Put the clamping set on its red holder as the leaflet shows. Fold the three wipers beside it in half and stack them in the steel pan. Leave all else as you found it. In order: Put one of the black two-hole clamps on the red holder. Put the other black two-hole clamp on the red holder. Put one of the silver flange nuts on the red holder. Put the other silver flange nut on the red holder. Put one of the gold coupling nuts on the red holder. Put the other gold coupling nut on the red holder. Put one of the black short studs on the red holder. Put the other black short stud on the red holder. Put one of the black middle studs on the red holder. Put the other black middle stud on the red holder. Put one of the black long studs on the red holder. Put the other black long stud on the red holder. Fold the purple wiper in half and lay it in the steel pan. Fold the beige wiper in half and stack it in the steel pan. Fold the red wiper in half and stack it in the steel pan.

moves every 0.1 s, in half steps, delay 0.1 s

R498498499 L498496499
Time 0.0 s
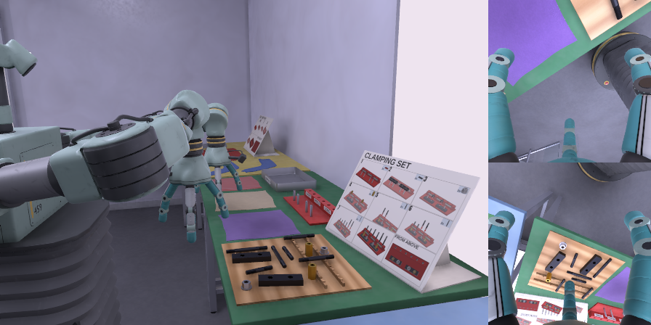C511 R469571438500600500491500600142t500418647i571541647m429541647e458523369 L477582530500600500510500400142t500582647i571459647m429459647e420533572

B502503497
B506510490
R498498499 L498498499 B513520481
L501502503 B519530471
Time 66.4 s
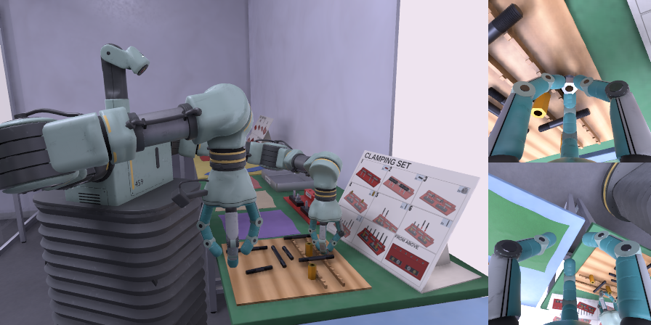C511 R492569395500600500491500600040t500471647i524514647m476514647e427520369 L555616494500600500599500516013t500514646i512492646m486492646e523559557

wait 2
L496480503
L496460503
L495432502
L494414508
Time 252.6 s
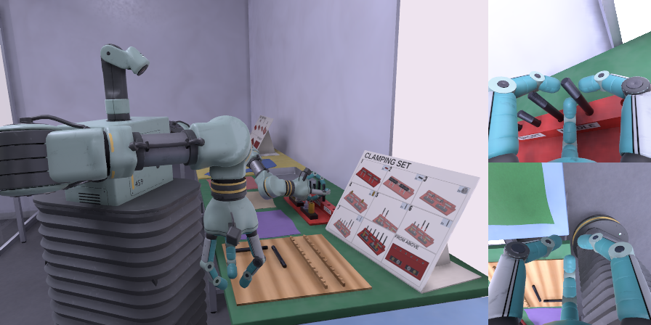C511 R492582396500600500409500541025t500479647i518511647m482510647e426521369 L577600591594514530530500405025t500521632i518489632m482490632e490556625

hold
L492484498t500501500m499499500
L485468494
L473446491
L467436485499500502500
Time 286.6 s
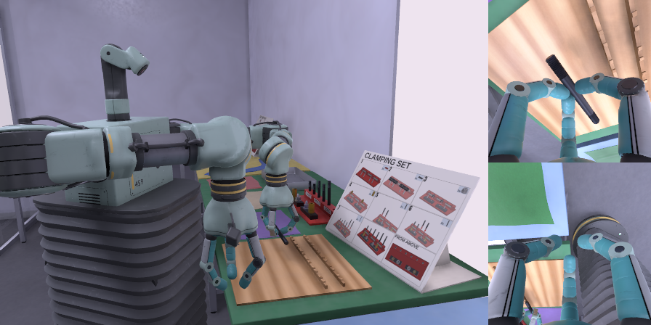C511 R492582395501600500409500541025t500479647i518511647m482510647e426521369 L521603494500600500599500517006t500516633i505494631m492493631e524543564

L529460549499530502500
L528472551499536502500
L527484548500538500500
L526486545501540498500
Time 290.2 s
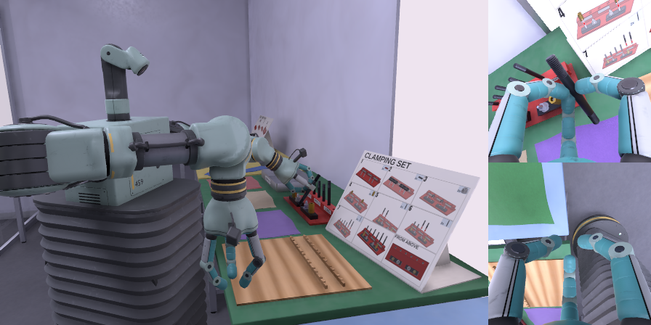C511 R492582395501600500409500541025t500479647i518511647m482510647e426521369 L556585547581557512516499401006t500516633i504494631m492493631e505559609

L530488543505500460500
L531486544505500460500
L535486550507500461500
L541484551507500461500
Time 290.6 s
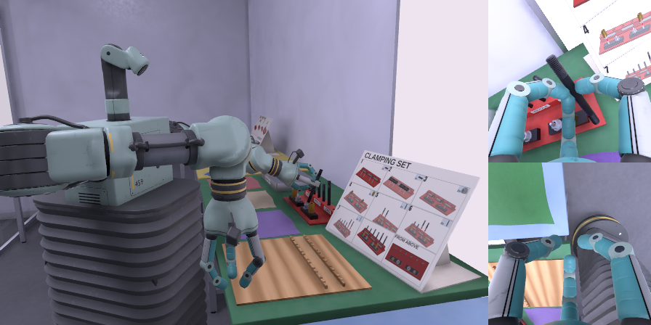C511 R492582395501600500409500541025t500479647i518511647m482510647e426521369 L562583554592536514516499401006t500516633i504494631m492493631e499561615

L552490548507500465500
L560496541505500469500
L567502531504500475500
L568510522503502481500
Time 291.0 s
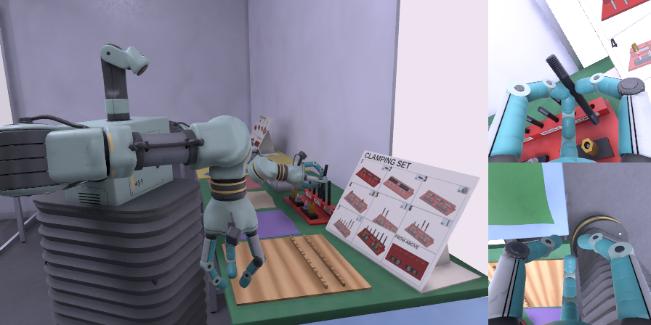C511 R492582396501600500409500541025t500479647i518511647m482510647e426521369 L571582562597516516516500401006t500516633i504494631m492493631e494561620

L556522514502502488500
L540530510
L522532505502500496500
L512526504
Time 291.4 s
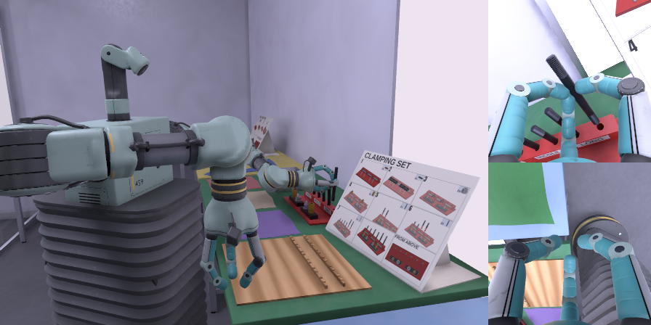C511 R492582395500600500409500541025t500479647i518511647m482510647e426521369 L581586565598509515515500401006t500516633i504494631m492493631e495562619

hold
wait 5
L496496498
hold
hold
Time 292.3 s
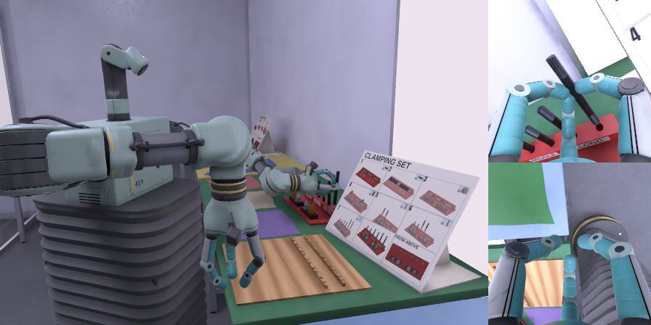C511 R492582395500600500409500541025t500479647i518511647m482510647e426521369 L582588565598509515515501401006t500516633i504494631m492493631e495564618

L498496499
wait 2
L497498501
L497500501
L497506501
L499508502
L499510502
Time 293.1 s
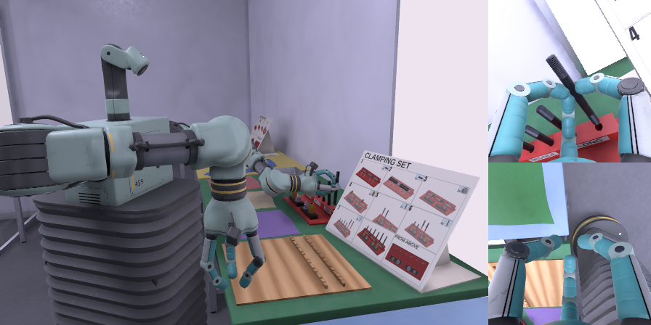C511 R492582395500600500409500541025t500479647i518511647m482510647e426521369 L582589565598509515515501401006t500516633i504494631m492493631e495564618

L499510502
L499510502498502499500
L499510502
L498506504
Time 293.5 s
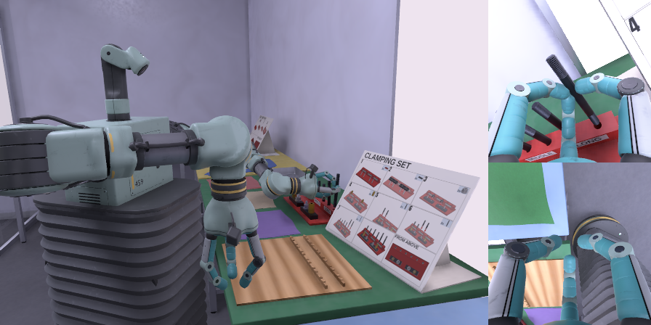C511 R492582395500600500409500541025t500479647i518511647m482510647e426521369 L582591565598509515515500401006t500516633i504494631m492493631e495565617

L497502501500500500500
hold
hold
hold
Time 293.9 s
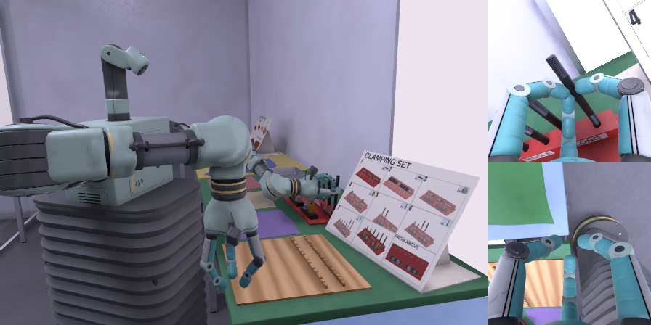C511 R492582395500600500409500541025t500479647i518511647m482510647e426521369 L582592566599509515515500401006t500516633i504494631m492493631e495565617

hold
L497498501
hold
L495500502
L496500500
L496502500
L497502501
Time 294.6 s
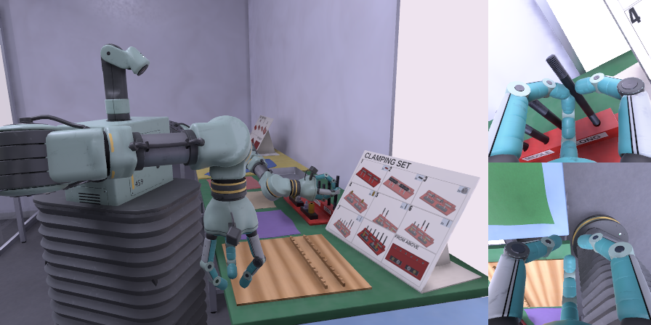C511 R492582395500600500409500541025t500479647i518511647m482510647e426521369 L582593566599509515515500401006t500516633i504494631m492493631e495565617

L497504501
hold
L498504499
L498502499
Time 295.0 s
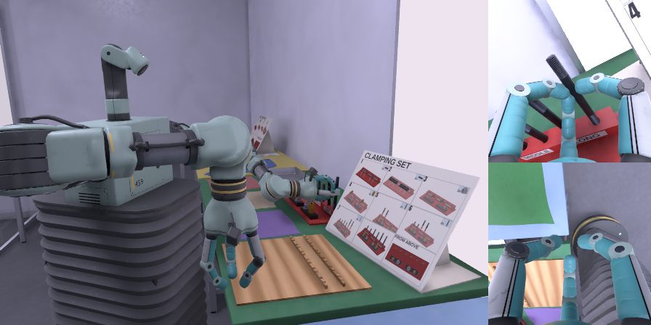C511 R492582395500600500409500541025t500479647i518511647m482510647e426521369 L582594566599509515515500401006t500516633i504494631m492493631e495566617

L498504499
L497502501
L497504501
L497502501
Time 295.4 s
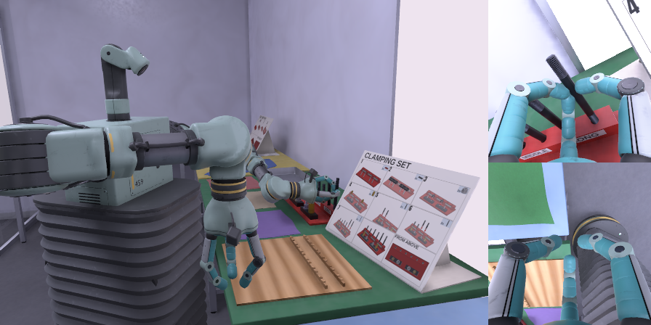C511 R492582395500600500409500541025t500479647i518511647m482510647e426521369 L582595566599509515515500401006t500516633i504494631m492493631e495566617

L496502498
L496502498
hold
hold
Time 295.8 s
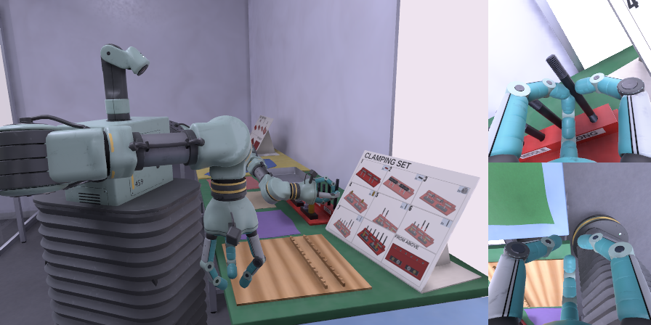C511 R492582395500600500409500541025t500479647i518511647m482510647e426521369 L582596566599509515515500401006t500516633i504494631m492493631e495567617

hold
Lt500492495m506506494
Lt500494496i496505495m503504496
Lt500500498i505500499m496500499
Lt500504500i513496501m490497501
